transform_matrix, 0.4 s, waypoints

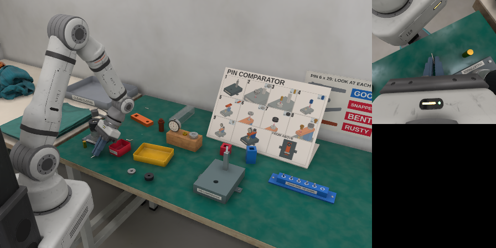R 324 -63 16, -45 42 -79, 68 74 0, 5. Camera -673 -610 746, 86 16 -49, 18 -98 0
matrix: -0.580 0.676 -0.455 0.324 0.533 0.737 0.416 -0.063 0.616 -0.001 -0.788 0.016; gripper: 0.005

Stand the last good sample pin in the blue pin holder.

matrix: -0.582 0.679 -0.447 0.322 0.544 0.734 0.407 -0.067 0.605 -0.007 -0.797 0.038; gripper: 0.000
